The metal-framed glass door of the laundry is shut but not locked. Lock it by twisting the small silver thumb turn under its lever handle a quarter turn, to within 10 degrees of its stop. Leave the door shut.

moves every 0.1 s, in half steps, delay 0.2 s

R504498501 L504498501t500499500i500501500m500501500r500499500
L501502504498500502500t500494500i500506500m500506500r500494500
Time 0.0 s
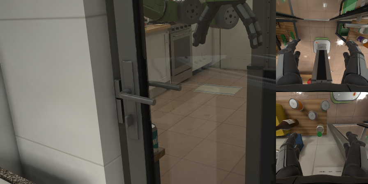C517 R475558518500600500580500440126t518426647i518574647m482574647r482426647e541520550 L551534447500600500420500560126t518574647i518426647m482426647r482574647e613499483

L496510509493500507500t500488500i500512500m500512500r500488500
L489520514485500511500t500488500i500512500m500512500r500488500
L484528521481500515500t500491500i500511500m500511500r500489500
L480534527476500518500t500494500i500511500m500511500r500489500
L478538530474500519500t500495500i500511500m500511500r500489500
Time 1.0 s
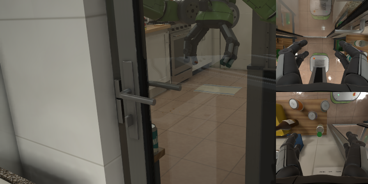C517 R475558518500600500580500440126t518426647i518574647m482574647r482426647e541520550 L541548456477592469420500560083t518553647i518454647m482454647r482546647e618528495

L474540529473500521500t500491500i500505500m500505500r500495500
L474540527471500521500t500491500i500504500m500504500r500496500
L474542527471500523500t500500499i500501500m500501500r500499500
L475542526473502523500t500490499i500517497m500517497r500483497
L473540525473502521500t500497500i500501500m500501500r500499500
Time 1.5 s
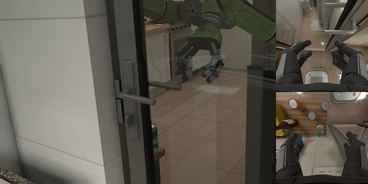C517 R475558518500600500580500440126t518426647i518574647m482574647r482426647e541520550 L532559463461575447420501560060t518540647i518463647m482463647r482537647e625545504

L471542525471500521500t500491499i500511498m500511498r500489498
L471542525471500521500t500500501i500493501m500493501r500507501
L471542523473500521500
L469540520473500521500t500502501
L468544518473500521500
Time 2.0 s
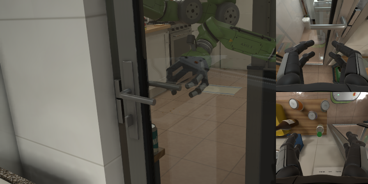C517 R475558518500600500580500440126t518426647i518574647m482574647r482426647e541520550 L523570470448550430420501560048t518534647i518470646m482470646r482530646e631555509

L466542518473502523500i500499500m500499500r500501500
L465540513471502521500
L464540509473500521500
L466534506476500520500
L471526500480502516500
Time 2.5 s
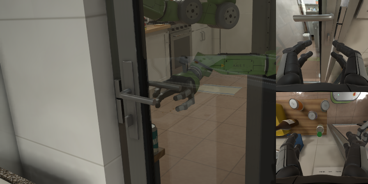C517 R475558518500600500580500440126t518426647i518574647m482574647r482426647e541520550 L512582474441516421420500560054t518535647i518465647m482465647r482535647e625560513

L478518496485502511500
L487512495490502508500
L495504497495500505500
hold
L502498500
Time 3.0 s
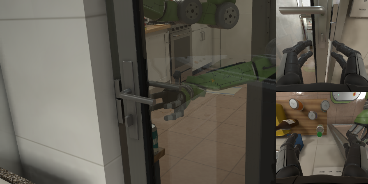C517 R475559518500600500580500440126t518426647i518574647m482574647r482426647e541520550 L506587473439501420420500561054t518535647i518465647m482465647r482535647e616559514

hold
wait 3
L506496501
hold
hold
hold
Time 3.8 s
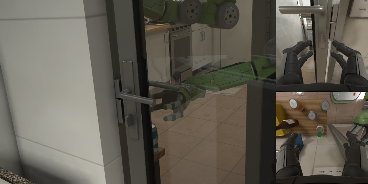C517 R475559518500600500580500440126t518426647i518574647m482574647r482426647e541520550 L506587473440500420420500560054t518535647i518465647m482465647r482535647e615559514

L497498493t500496499i500503500m500503500r500497500
L491498484t500494499i500505500m500505500r500495500
L486500479
L485500475t500495500i500505500m500505500r500495500
L483500474t500496500i500505500m500505500r500495500
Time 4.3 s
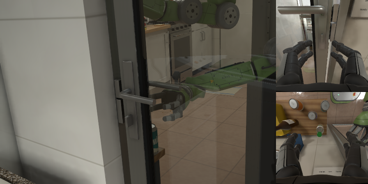C517 R475558518500600500580500440126t518426647i518574647m482574647r482426647e541520550 L505587472440500420420500560049t518532646i518467647m482467647r482533647e614558513

L483498474t500496500i500505500m500505500r500495500
L486498477t500496500i500505500m500505500r500495500
L487498481500502500500t500496500i500505500m500505500r500495500
L491498482t500496500i500505500m500505500r500495500
L493498486t500496500i500505500m500505500r500495500
